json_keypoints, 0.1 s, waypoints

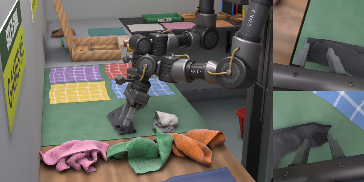R 380 -155 839, 3 3 -100, -73 -68 -4, 42. L 483 81 842, 42 3 -91, 7 -100 0, 42. Base. Camera 705 1404 1437, -18 -92 -34, -98 20 -1
{"right": {"points": [377.0, -158.3, 958.9, 403.2, -133.8, 840.2, 357.6, -176.4, 837.8]}, "left": {"points": [432.3, 77.4, 950.7, 484.8, 49.7, 841.8, 480.4, 112.0, 841.7]}, "base": [0.0, 0.0, 0.000]}

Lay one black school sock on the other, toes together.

{"right": {"points": [374.8, -160.4, 967.4, 402.6, -133.9, 849.5, 357.5, -176.9, 845.8]}, "left": {"points": [431.6, 78.7, 959.6, 484.0, 51.0, 850.6, 479.7, 113.3, 850.6]}}
